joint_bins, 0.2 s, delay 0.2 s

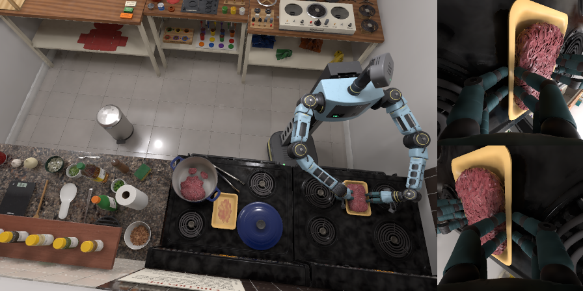R joints 76 24 -94 72 -76 49 -42, 561 8 21, 9 56 -82, -13 -81 -57, 7, tips 19 -13 131, 19 10 132, -19 9 131, -19 -13 131. L joints 78 29 -95 48 -55 72 -90, 584 146 21, -9 -57 -82, -13 -81 58, 6, tips 19 13 131, 19 -9 131, -19 -9 131, -19 13 131. Torso joints 765. Base. Camera 740 -779 1490, -36 2 -93, 8 100 -1

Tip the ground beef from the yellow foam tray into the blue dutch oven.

128 128 128 128 128 128 128 0 128 133 125 128 122 123 128 121 123 128 134 122 128 128 128 128 128 128 128 0 128 118 121 128 142 117 128 142 117 128 114 117 128 128 128 128
